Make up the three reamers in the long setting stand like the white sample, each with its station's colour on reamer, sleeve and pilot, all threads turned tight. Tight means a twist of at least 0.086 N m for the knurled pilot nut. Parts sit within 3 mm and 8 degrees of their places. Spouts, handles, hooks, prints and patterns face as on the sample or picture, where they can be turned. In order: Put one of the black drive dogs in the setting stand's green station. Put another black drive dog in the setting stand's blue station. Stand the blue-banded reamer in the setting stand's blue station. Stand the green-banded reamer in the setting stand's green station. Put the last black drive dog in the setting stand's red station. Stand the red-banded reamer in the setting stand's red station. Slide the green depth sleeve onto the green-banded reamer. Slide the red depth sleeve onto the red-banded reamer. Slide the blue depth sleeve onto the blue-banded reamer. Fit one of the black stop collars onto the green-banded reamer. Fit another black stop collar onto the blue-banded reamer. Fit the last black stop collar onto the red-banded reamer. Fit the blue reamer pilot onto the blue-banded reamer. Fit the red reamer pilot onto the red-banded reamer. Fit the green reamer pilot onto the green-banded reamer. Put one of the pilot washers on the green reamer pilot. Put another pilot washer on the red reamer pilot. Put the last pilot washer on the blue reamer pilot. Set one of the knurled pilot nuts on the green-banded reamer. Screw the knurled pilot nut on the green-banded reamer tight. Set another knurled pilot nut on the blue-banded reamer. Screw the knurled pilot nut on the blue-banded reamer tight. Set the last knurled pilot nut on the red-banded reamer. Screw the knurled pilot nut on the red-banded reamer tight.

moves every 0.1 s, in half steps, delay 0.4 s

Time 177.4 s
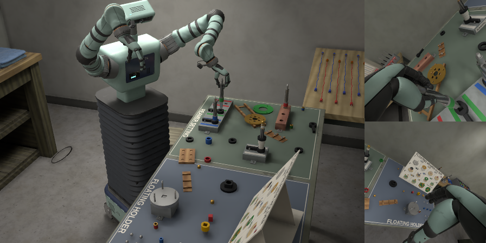C529 R449645626500600500565500424080t513490603i518589604m503590605e390651675 L541717728500600500405500530011t513473604i521450606m505450605e537651805

L495502503
L495504503
L497504503
L497506503
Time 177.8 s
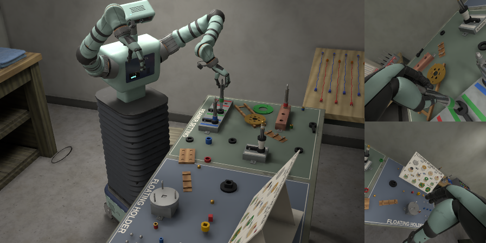C529 R449645626500600500565500424080t513490603i518589604m503590605e390651675 L541718728500600500405500530011t513473604i521450606m505450605e537651804

L499506502
L499504502
L499502502
L497500503
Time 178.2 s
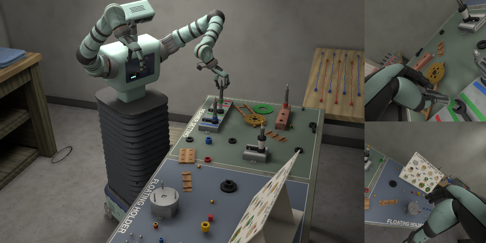C529 R449645626500600500565500424080t513490603i518589604m503590605e390651675 L540720728500600500405500530011t513473604i521450606m505450605e538652804

hold
L499496502
hold
hold
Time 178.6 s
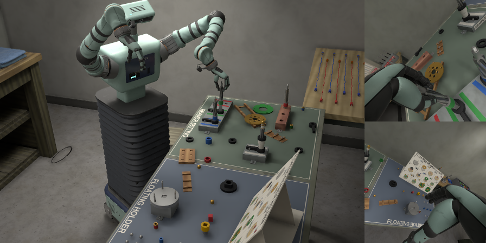C529 R449645626500600500565500424080t513490603i518589604m503590605e390651675 L540721728500600500405500530011t513473604i521450606m505450605e538653803

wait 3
L499496504
hold
hold
L499494502
hold
L499500502
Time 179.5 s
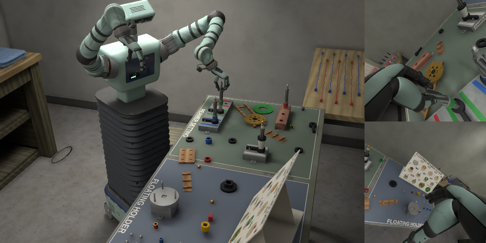C529 R449645626500600500565500424080t513490603i518589604m503590605e390651675 L540721728500600500405500530011t513473604i521450606m505450605e538653804

L499506502
L497512503
L497518505
L499522504
L499520504
L499514502
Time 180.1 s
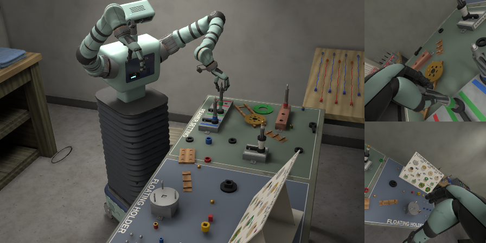C529 R449645626500600500565500424080t513490603i518589604m503590605e390651675 L540723728500600500405500530011t513473604i521450606m505450605e538653803

L499508502
hold
L497498503
hold
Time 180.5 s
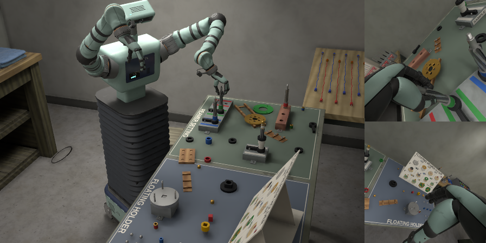C529 R449645626500600500565500424080t513490603i518589604m503590605e390651675 L540728729500600500405500530011t513473604i521450605m505450605e539656802

hold
Lt502488497i498507498m500506498
Lt501496499i499502499m500502499
Lt500501500i500499500m500499500
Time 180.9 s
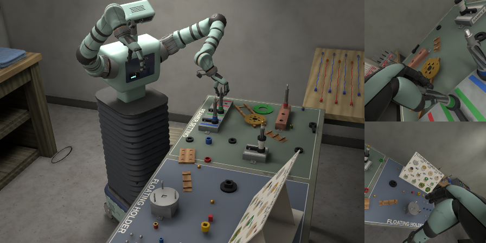C529 R449645626500600500565500424080t513490603i518589604m503590605e390651675 L540729729500600500405500530011t513473604i521450605m505450605e540656802

Lt500501500i500499500
Lt500501500i500498500m500498500
Lt500502500i500498500m500497500
L501498502t500505500i500493500m500493500
Lt500511500i500489500m500489500
Li500490500m500490500
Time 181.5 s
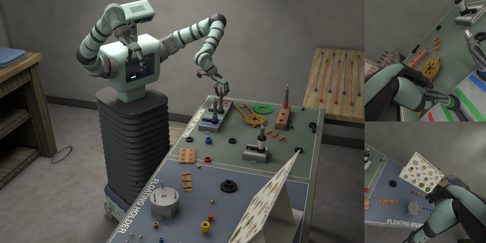C529 R449645626500600500565500424080t513490603i518589604m503590605e390651675 L540729729500600500405500530015t513475605i520448606m505448606e540656802

hold
hold
hold
hold
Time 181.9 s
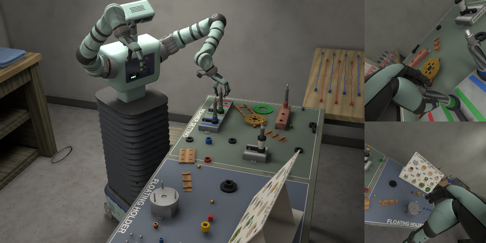C529 R449645626500600500565500424080t513490603i518589604m503590605e390651675 L540729729500600500405500530033t513483605i520438606m505438606e540656802

hold
L499494502
L499480502
L499462502
L499438502
L499420502
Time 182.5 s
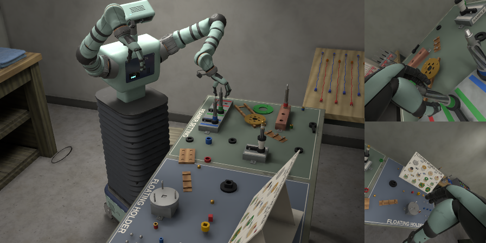C529 R449645626500600500565500424080t513490603i518589604m503590605e390651675 L540729729500600500405500530038t513486605i521436606m505436606e540656802

L499430502
L499450502
L499474502
hold
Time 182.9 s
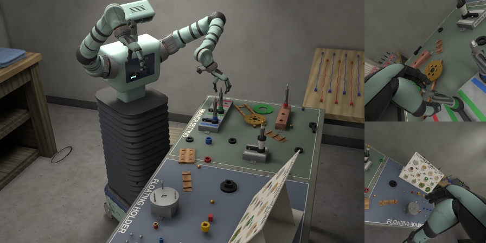C529 R449645626500600500565500424080t513490603i518589604m503590605e390651675 L540719729500600500405500530038t513486605i521436606m505436606e537651805

hold
hold
L499496502
B507500495
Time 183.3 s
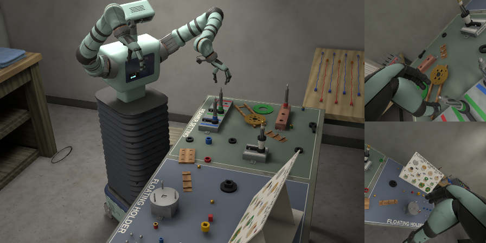C529 R449645626500600500565500424080t513490603i518589604m503590605e390651675 L540711729500600500405500530038t513486605i521436606m505436606e536649807

B518501485
B531501475
B542501467
B550501461
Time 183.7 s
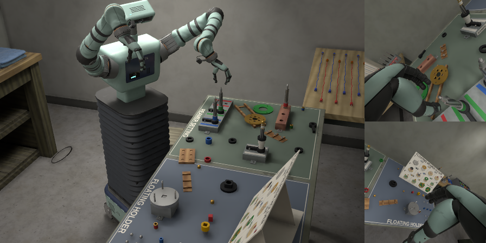C529 R448645626500600500564500423080t513490603i518589604m503590605e390651674 L540710728500600500405500531038t513486605i521436606m505436606e537649805

B554501458
B554501458
B551501460
B545501465
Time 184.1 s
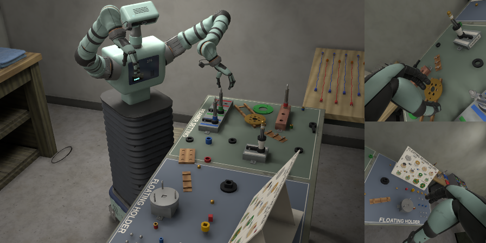C529 R445645613500600500558500419080t513490603i518589604m503590605e391651668 L544711708500600500408500538038t513486605i521436606m505436606e545649789

B535501473
B523501482
B510501492
hold
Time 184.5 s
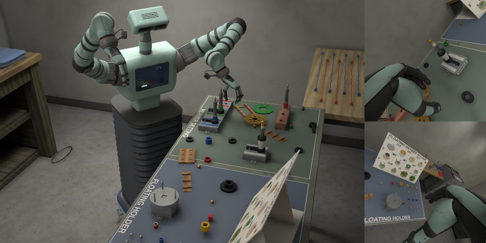C529 R438645592500600500547500412080t513490603i518589604m503590605e390651654 L548711674500600500413500549038t513486605i521436606m505436606e559649756

R496492516
hold
hold
hold
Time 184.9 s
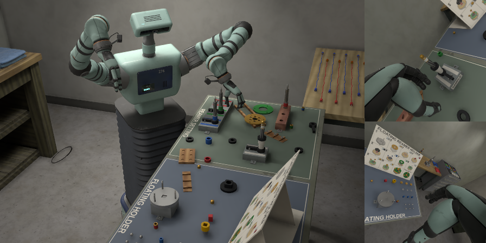C529 R434645585500600500543500410080t513490603i518589604m503590605e388651648 L548711662500600500415500553038t513486605i521436606m505436606e564649740

hold
hold
hold
hold
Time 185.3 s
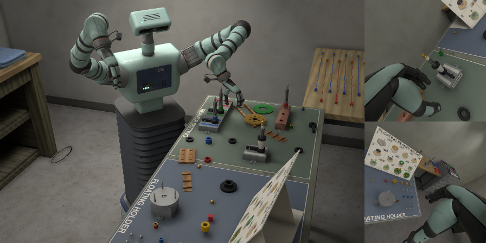C529 R434645586500600500543500410080t513490603i518589604m503590605e390651648 L548711663500600500415500553038t513486605i521436606m505436606e564649739

L515502509500496500500i499499500m500498500
L537510513500492500500t499506500i499493500m500493500
L564518523500488500500t499507500
L585524531500484500500
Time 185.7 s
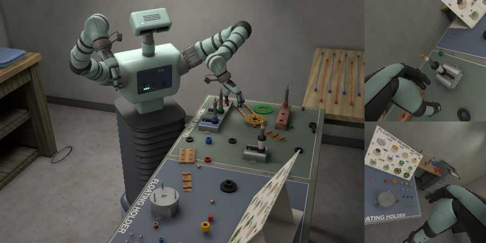C529 R434645586500600500543500410080t513490603i518589604m503590605e389651648 L548711663500600500415500553038t513486605i521436606m505436606e564649740

L596528535500480500500t500503500
L596528537500480500500
L596526537499480498500
L594526535499480498500
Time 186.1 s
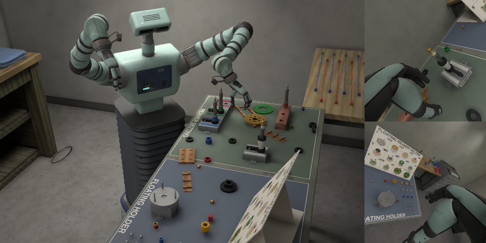C529 R434645586500600500543500410080t513490603i518589604m503590605e389651648 L561715667500600500411500545050t512492605i520429606m505429606e569653746

L596528535500478500500
L596528535499478498500
L596526535499480498500
L594526535499480498500
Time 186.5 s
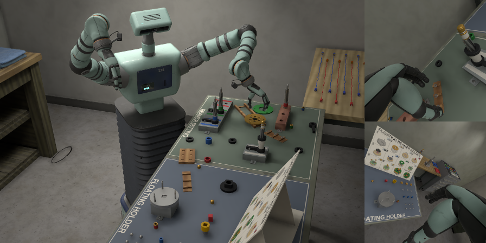C529 R434645586500600500543500410080t513490603i518589604m503590605e389651648 L582722675500600500405500531052t513493605i520429606m505429606e574659755

L594528535499480498500e505514503
L594528535499480498500
L595524533499480498500
L595526533499480498500
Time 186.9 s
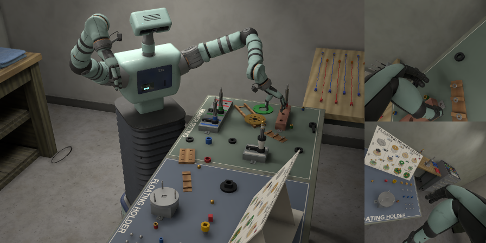C529 R434645586500600500543500410080t513490603i518589604m503590605e389651648 L604728682500600500401500516052t513493605i520429606m505429606e576665759

L594526533499480498500
L594526533498480499500
L593526531498480499500
L587524531499482498500
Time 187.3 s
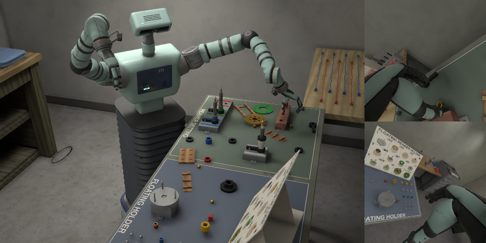C529 R434645586500600500543500410080t513490603i518589604m503590605e389651648 L625735690499600500400499500052t513493605i520429606m505429606e578668758

L566518524499486498500
L543510514499490498500
L518502506
L502498501
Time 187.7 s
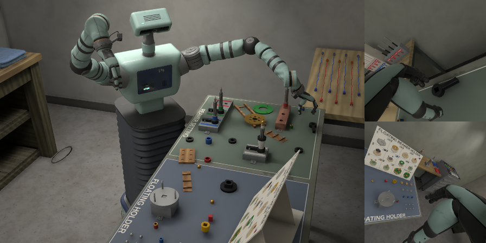C529 R435645586500600500543500410080t513490603i518589604m503590605e389651648 L646742698499600500401499486052t513493605i520429606m505429606e579676752

hold
hold
hold
hold
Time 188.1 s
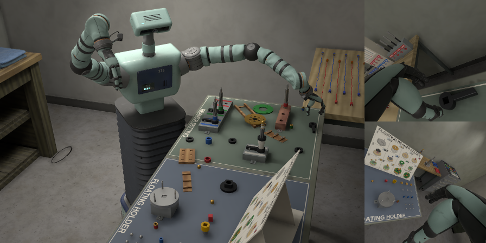C529 R435645586500600500543500410080t513490603i518589604m503590605e389651648 L652744699499600500402499481052t513493605i520429606m505429606e579679748

L496496499
L495496497
hold
hold
hold
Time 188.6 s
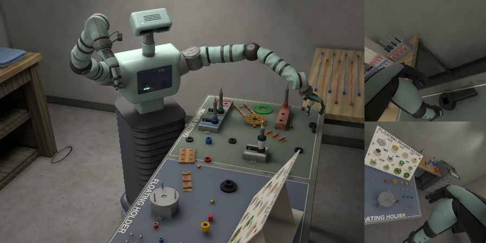C529 R435645586500600500543500410080t513490603i518589604m503590605e389651648 L652744699500600500402500481052t513493605i520429606m505429606e579680748

L496508501t500496500i500503500m500503500
L496522501500502500500t500494500i500501500m500503499e500510484
L496538501500504500500t500498500
L496546501t500498500i500501500m500502500
L496546501500502500500t501490499i500506499m500506499
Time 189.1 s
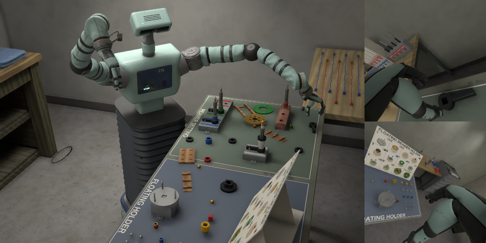C529 R435645586500600500543500410080t513490603i518589604m503590605e389651648 L652744699500600500402500481052t513493605i520429606m505429606e579680748

L496536501t500499500i500500499m500500501
L497526503t500501500i500501500m500499500
L497518503
L496508501
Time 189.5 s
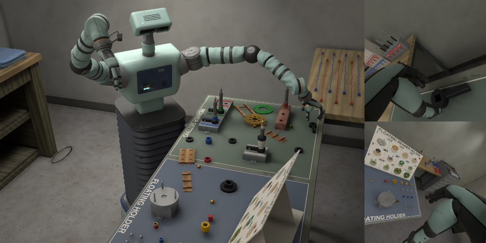C529 R435645586500600500543500410080t513490603i518589604m503590605e389651648 L652753698500600500401500483045t513489605i520431606m505432605e579684745

hold
Lt500501500
Lt500497500i500503500m500503500
L499496502t500495500i500505500m500505500
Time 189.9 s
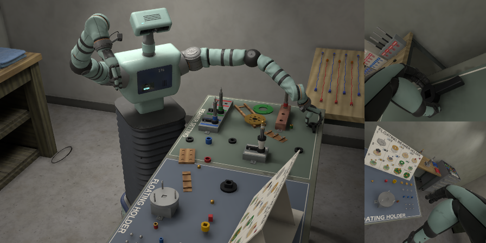C529 R435645586500600500543500410080t513490603i518589604m503590605e389651648 L652760698500600500401500484043t513488605i520432605m505433605e579687744

hold
Lt500495500i500505500m500505500
Lt500496500i500506500m500505500
Lt500496500i500506500m501500500
Lt500501500i500506500m500499500
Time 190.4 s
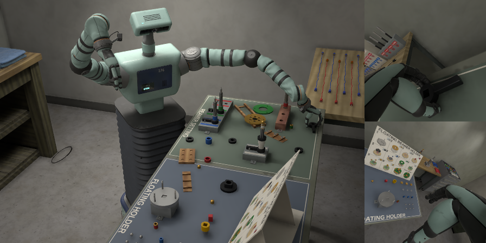C529 R435645586500600500543500410080t513490603i518589604m503590605e389651648 L652760698500600500401500484037t513486605i520436606m505436605e579687744

Lt500495499i500502499m500503499
Lt501486497i500506498m500507498
Lt501482496i499506498m500508498
Li499507498
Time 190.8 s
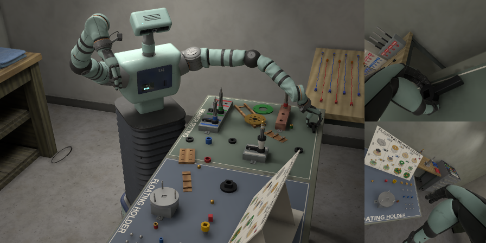C529 R435645586500600500543500410080t513490603i518589604m503590605e389651648 L652760698500600500401500484032t513483605i520440606m505438605e579687744

Lm500508498
Li499508498
Lt502484496
hold
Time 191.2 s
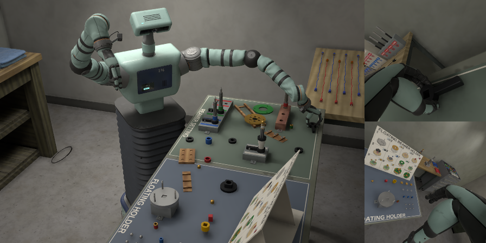C529 R435645586500600500543500410080t513490603i518589604m503590605e389651648 L652760698500600500401500484029t513482604i520441605m505439605e579687744

Lt502483496m499509498
Lt502482495
L497494503i499508498
Li499509498m500509497
Lt501482495m500510497
Lt501481495
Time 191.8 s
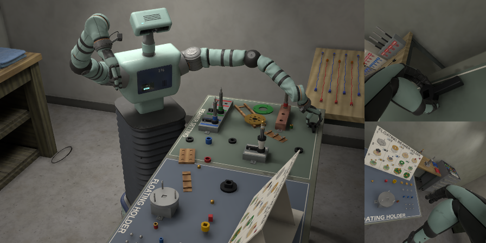C529 R435645586500600500543500410080t513490603i518589604m503590605e389651648 L652760698500600500401500484029t513482604i520442605m505439605e579687744

hold
hold
L496476501t502480494i498510497m500511496
L496458501t502479494
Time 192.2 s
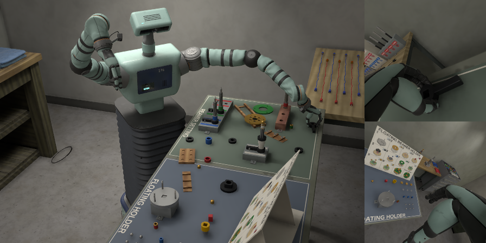C529 R435645586500600500543500410080t513490603i518589604m503590605e389651648 L652760699500600500401500484028t513481604i520442605m505439605e579687744

L497448503
L497442503t502478494
L494430502
L496424501
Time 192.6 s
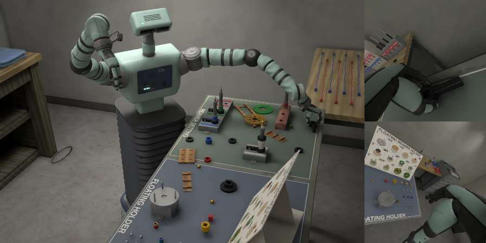C529 R435645586500600500543500410080t513490603i518589604m503590605e389651648 L652756698500600500401500484028t513481604i520442605m505440605e579685746

L496436501
L496456501e493482498
L497476503
hold
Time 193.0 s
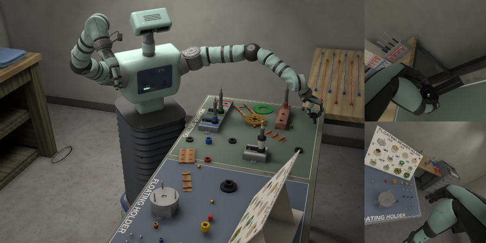C529 R435645586500600500543500410080t513490603i518589604m503590605e389651648 L652742699500600500401500484028t513481605i520442605m505440605e579679749

hold
hold
B496501502
B485504508
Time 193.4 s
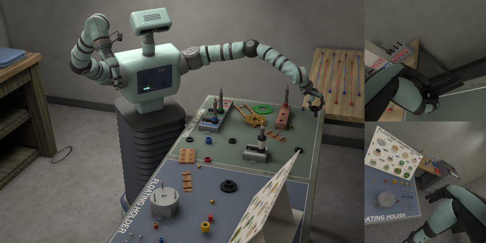C529 R435645586500600500543500410080t513490603i518589604m503590605e389651648 L652737699500600500401500484028t513481605i520442605m505440605e578676750

B471509515
B458513521
L497492519 B450514526
B448515527
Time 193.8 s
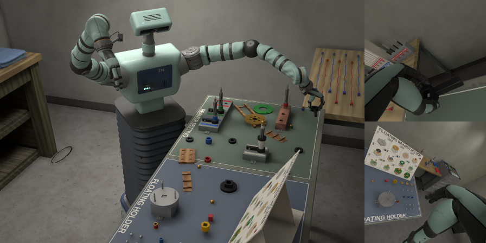C529 R436646587500600501544501410080t513490603i518589604m503590605e390651651 L652738702500600501402500482028t513481605i520442605m505440605e578676754

Lt501478494i499510498 B451514525
B460512520
B474507514
B489503507
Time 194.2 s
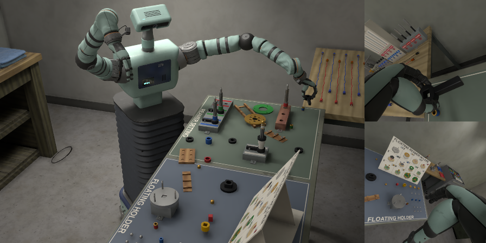C529 R444644611500600499551500414080t513490603i518589604m503590605e393650668 L651737741500600499403500475028t513481605i520442605m505440605e574675785

B491504506
B480509511
B466515518
B456519524
